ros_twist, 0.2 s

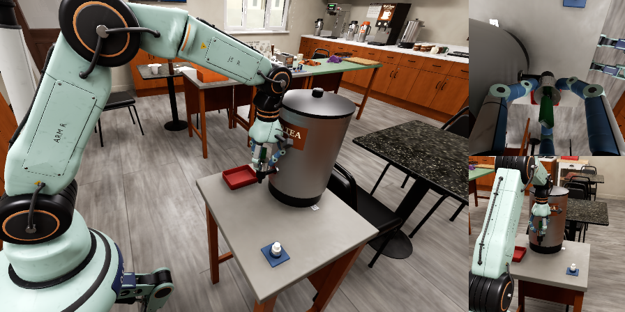R 501 25 975, 1 0 -100, -93 37 -1, 36, tips 0 -25 146, 23 13 146, -23 13 146. Camera 211 -436 1365, 32 76 -57, 93 -37 3

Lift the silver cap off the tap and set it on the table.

twist: {linear: {x: -0.012, y: -0.023, z: 0.099}, angular: {x: -0.01, y: -0.06, z: -0.08}}
gripper: {position: 0.021}
thumb: {thumb_x: 0.000, thumb_y: 0.000, thumb_z: 0.000}
index: {index_x: 0.000, index_y: 0.000, index_z: 0.000}
middle: {middle_x: 0.000, middle_y: 0.000, middle_z: 0.000}
